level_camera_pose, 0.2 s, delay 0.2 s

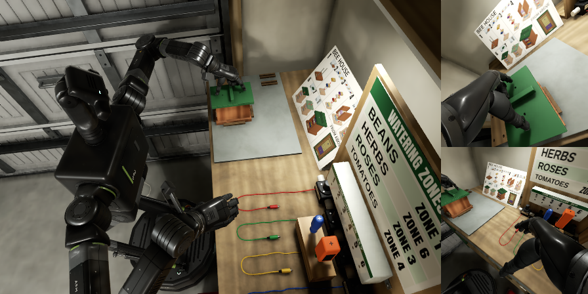R -96 758 335, -16 87 47, 95 0 32, 96, tips 15 -12 123, 21 106 124, 4 106 125, -13 107 122, -28 104 102. L -36 852 894, 3 100 0, -100 3 -9, 72, tips 15 12 123, 15 -106 123, 6 -43 74, -10 -41 65, -21 -39 58. Base. Camera 1015, -8 81 58, 100 9 0
R476689334484587547595500532096t500500500i500500500m500500500r500500500l500500500 L491713473503600500400503491072t500500500i500500500m500500500r500500500l500500500 B500500500

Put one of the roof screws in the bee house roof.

L490711476504600500400504494066t500495501i500507501m501499500r500500501l500500502
